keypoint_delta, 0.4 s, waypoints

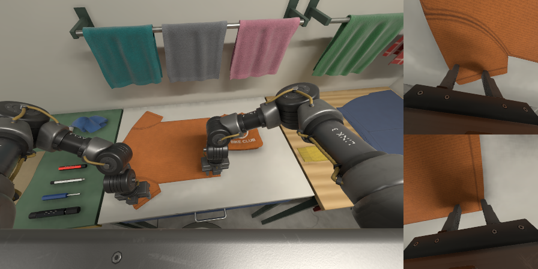R 54 693 283, 0 100 0, 99 0 14, 46. L -255 694 171, 0 100 1, 99 0 14, 52. Base. Head 0 54. Camera 1558, 0 81 58, 100 0 0

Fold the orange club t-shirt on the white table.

R501502500490500499506501501 L500502500500500500500500500 B500500500
